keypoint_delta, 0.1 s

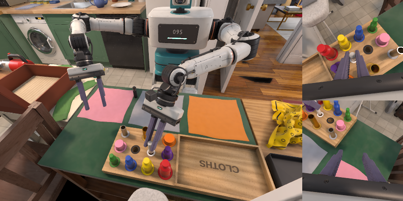R -255 420 407, 14 82 -55, -97 0 -24, 60. L -25 465 244, -32 84 -44, -81 0 59, 17. Base. Camera 553, -3 70 71, 100 5 0

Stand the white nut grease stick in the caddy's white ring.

L500503500506501495494501504 B500500500
